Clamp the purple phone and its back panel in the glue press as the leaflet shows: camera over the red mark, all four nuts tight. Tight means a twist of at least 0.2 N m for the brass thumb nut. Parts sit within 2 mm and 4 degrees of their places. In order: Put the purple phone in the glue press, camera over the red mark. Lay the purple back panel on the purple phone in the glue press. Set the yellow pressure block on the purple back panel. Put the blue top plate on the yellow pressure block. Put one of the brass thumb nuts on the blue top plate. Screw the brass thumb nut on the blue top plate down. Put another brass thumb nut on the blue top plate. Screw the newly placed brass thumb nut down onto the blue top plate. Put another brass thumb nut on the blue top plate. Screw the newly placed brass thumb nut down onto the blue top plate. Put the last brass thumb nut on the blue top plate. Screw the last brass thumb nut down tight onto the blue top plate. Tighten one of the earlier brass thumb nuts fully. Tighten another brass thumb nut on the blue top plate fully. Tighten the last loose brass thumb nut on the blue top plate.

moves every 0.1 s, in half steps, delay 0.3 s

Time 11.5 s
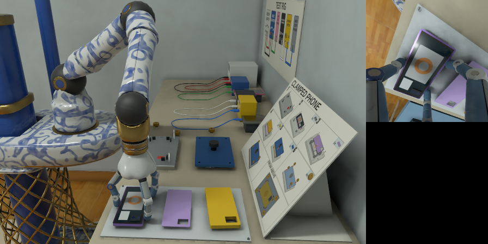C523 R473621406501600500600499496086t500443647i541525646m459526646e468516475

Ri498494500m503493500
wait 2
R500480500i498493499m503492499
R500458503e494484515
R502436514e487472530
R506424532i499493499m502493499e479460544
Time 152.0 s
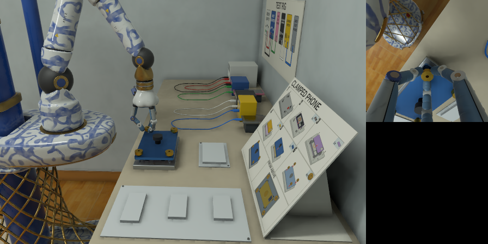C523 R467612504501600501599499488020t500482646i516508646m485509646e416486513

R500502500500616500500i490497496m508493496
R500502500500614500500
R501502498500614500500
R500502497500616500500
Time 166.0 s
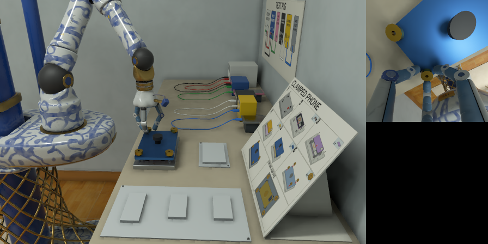C523 R467613504501600501409502457033t500475646i521512646m479513646e417495538

R500498500498388499500
R500500500500386500500
R500500500500388500500
R500500500500390500500
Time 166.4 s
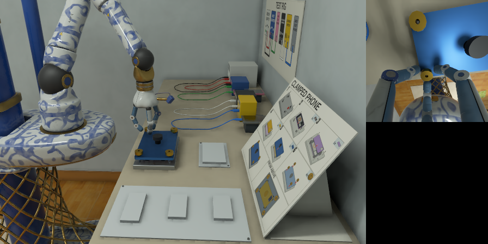C523 R467613504501600501454501411033t500475646i521512646m479513646e416490527

R500500500500388500500
R500500500500388500500
R501498498500388500500e500496480
R500498500500390500500
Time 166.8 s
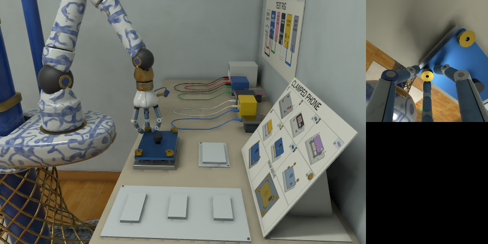C523 R467613504501600501537500407033t500475646i521512646m479513646e417487518

R500500500500388500500
R500500500500388500500
R500500500500390500500
R500500500498388499500
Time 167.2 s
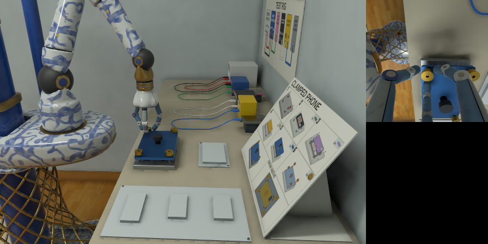C523 R467612504501600501595499468033t500475646i521512646m479513646e417486513

R500500500498388499500
R500498500500388500500
R500498500500388500500
R500500500500390500500
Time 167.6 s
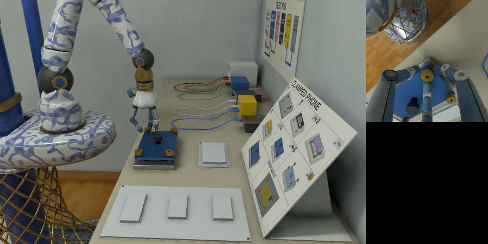C523 R467612504501600501586498550033t500475646i521512646m479513646e417486509

R500500500500388500500e504500495
R501500498500388500500
R500500500500388500500
R500500500500388497500
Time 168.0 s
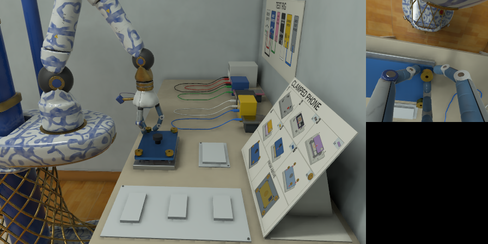C523 R467612504501600501518499598033t500475646i521512646m479513646e417486506

R500498500500388497500t500502500i498499500m501499500
R500498500500388500500t500507500i493496500m505496500
R500500500500394500500t500511500i491495500m509494500
R498500499500434500500t500507500i496497500m509495500
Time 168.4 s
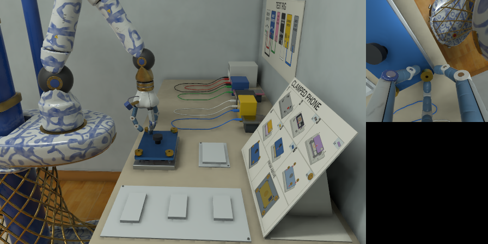C523 R467612504501600501437500578033t500475646i521512646m479513646e417485503

R500500500500484500500t500499500i500500499m501500500
R500502500500542500500t500504497i496496497m504499497
R500502500500590500500t500508496i491494495m507496495
R500500500500612500500t500510496i488493495m510493495
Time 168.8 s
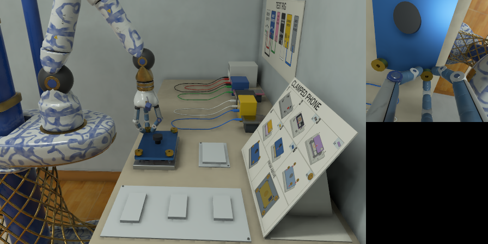C523 R467612504501600501404501528022t500481648i516510647m483509648e417485502

R498500499500616500500i488494495m509493495
R500498500502616501500e498502519
R500498500502618501500m509493495
R500500500499618502500
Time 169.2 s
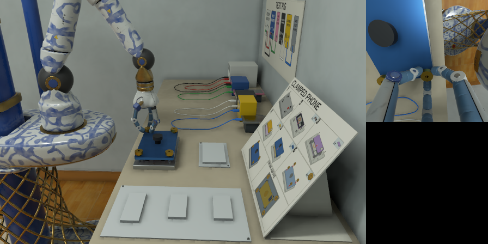C523 R467612504502600501451500587020t500482646i515509646m484510646e417485504

R500500500499616502500
R500500500500618500500
R498500499500618500500
R498500499502616501500
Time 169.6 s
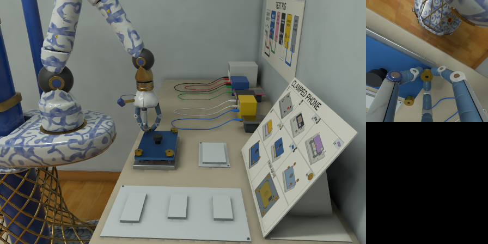C523 R467612504501600500527499596020t500482646i515509646m484510646e417486507

R500500500502618501500
R500500500500618500500
R498500499500616500500
R498500499500618500500i490493494m509492495e498504526
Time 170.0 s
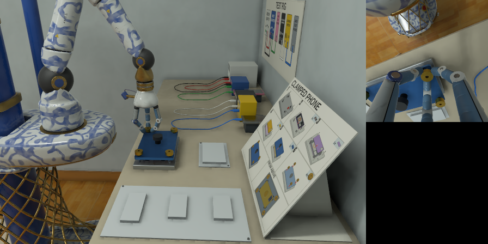C523 R467613504501600501592499539020t500483646i515509647m484510646e417486510

R498500499500618500500
R499498502500618500500
R498498499500618500500
R498500499500616500500
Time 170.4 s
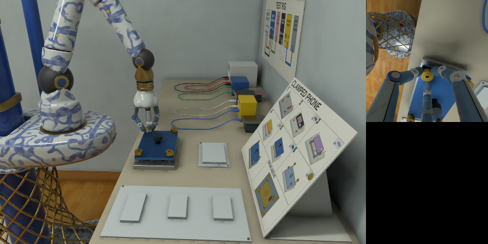C523 R467613504501600501588499452020t500482646i515509647m484510646e417487515

R499500502500616500500e500510540
R500498500501616498500
R500498500501618498500
R498500499500618500500e502520554
